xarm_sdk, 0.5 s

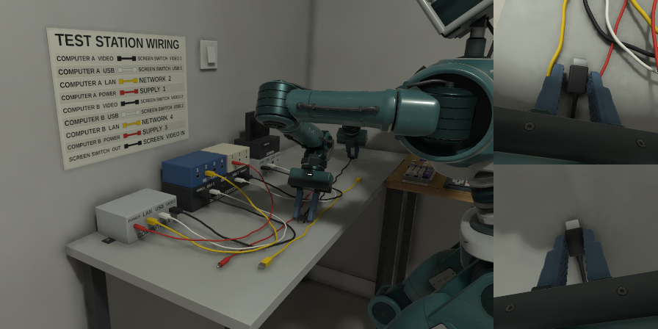R 429 -518 32, 5 -50 -87, -99 -10 0, 19. L 352 133 15, -7 51 -86, 99 13 0, 28. Base. Camera -21 1003 420, 52 -81 -27, -84 -54 1
right.set_servo_cartesian([428.6, -518.0, 32.1, 179.8, -29.9, -84.2])
right.set_gripper_position(144)
left.set_servo_cartesian([351.8, 133.0, 15.4, -179.9, -30.9, 97.3])
left.set_gripper_position(216)
base.move(0.0, 0.0, 0.0)

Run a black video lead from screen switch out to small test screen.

right.set_servo_cartesian([428.3, -517.1, 37.9, 179.8, -29.9, -84.1])
right.set_gripper_position(1)
left.set_servo_cartesian([352.6, 132.2, 19.5, -179.4, -30.6, 97.0])
left.set_gripper_position(0)
